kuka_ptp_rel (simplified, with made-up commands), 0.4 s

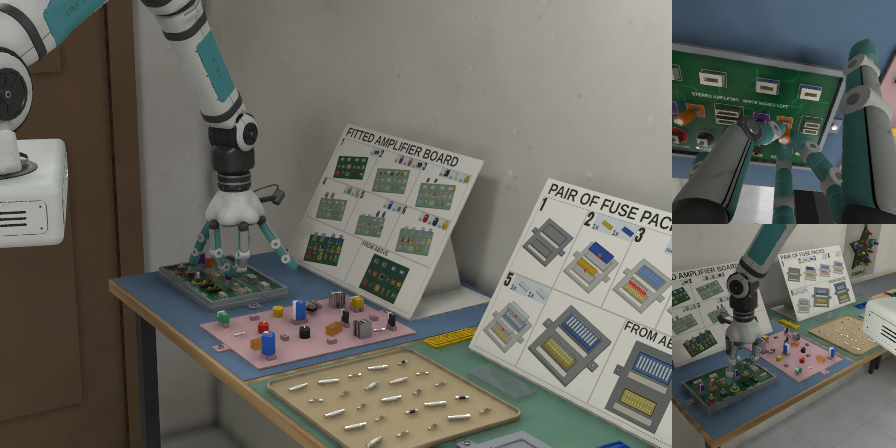R joints -46 53 95 0 32 162, 448 399 48, 0 0 -100, -44 -90 0, 6, tips 0 -11 146, 97 -32 142, 7 9 147, -7 9 147, -94 -30 144. Torso joints 761. Base. Camera 214 -1444 650, 21 94 -27, 98 -22 0

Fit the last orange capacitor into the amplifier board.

PTP_REL {A1 -0.07, A2 1.29, A3 -0.48, A4 -0.06, A5 -0.70, A6 1.15}
GRIP(4.0)
